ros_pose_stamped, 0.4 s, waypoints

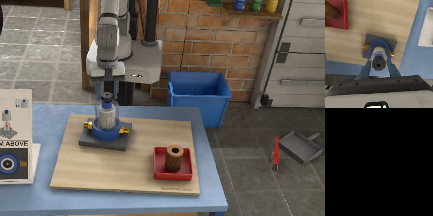R 603 42 198, 0 0 -100, 29 -96 0, 46. Base. Camera 1702 205 972, -81 2 -59, -4 99 10
pose: {position: {x: 0.6029, y: 0.0417, z: 0.1981}, orientation: {x: -0.989, y: -0.145, z: 0.000, w: 0.002}}
gripper: {position: 0.0465}
base: {forward: 0.0000, left: 0.0000, turn_left: 0.000}

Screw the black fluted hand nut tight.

pose: {position: {x: 0.6024, y: 0.0420, z: 0.1979}, orientation: {x: -0.863, y: -0.505, z: -0.003, w: 0.001}}
